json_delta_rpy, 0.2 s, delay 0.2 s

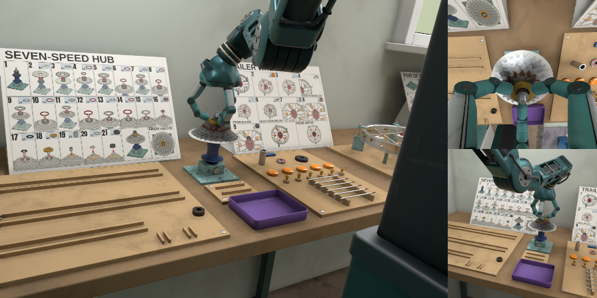R 563 -164 135, 0 -1 -100, -56 -83 1, 34, tips 0 -26 136, 22 13 136, -21 12 136. Base. Camera -198 317 367, 79 -53 -32, -53 -84 11

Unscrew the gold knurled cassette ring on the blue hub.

{"arm": {"position": {"x": 0.9, "y": 0.6, "z": 0.2}, "rotation": {"roll": 0.2, "pitch": 0.0, "yaw": 18.1}, "grip": 0.13, "thumb": {"thumb_x": 0.0, "thumb_y": -4.0, "thumb_z": 1.0}, "index": {"index_x": 6.0, "index_y": 4.0, "index_z": 3.0}, "middle": {"middle_x": -7.0, "middle_y": 4.0, "middle_z": 4.1}}}
